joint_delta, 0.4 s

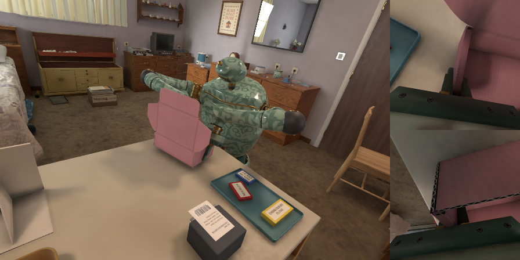R joints 132 40 -102 131 -139 98 -116, 546 -136 41, 49 0 -87, 1 100 0, 9. L joints 135 30 -105 126 -135 95 -111, 549 94 40, 49 1 -87, 0 -100 -1, 9. Torso joints 92. Base. Camera 1215 466 550, -75 -49 -45, -59 80 13

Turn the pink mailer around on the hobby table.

R490498493500489497507498 L491498492501487496508498 B500500501
